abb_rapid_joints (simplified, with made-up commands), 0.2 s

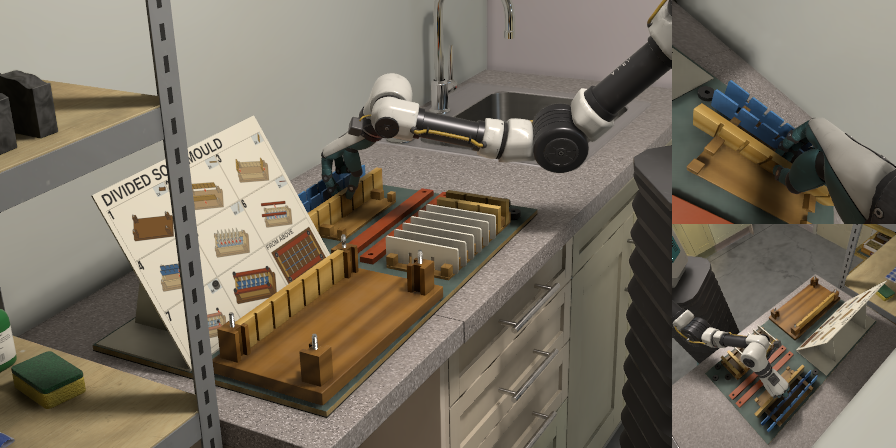R joints 36 18 68 -2 -71 28, 601 -431 63, 0 0 -100, 83 -56 0, 8, tips 15 35 124, 23 58 125, 6 58 124, -10 40 63, -21 39 56. Torso joints 451. Base. Camera 678 1495 815, -3 -92 -39, -100 5 -6
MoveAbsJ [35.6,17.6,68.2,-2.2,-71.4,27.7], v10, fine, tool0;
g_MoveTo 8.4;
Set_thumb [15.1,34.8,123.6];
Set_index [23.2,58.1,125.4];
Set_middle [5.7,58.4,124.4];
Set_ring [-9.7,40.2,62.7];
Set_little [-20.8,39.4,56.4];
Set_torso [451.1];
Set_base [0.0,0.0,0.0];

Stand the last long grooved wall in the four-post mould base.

MoveAbsJ [35.4,17.8,68.4,-2.1,-71.5,27.6], v10, fine, tool0;
g_MoveTo 0.0;
Set_thumb [16.3,49.8,118.2];
Set_index [21.7,49.4,122.4];
Set_middle [5.4,52.0,121.2];
Set_ring [-9.8,40.2,60.4];
Set_little [-20.2,39.3,55.1];
Set_base [0.0,-0.1,0.0];
